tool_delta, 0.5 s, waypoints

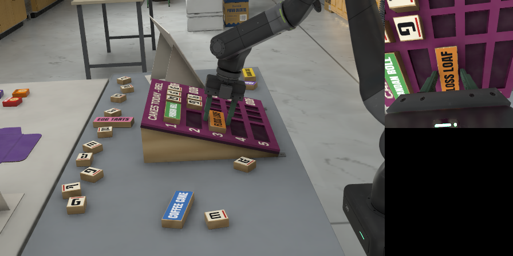R 45 536 1385, -26 97 1, 97 26 0, 56. Base. Camera 1424, -2 38 93, 100 5 0

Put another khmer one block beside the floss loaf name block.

R444464461500501519500 B500500500
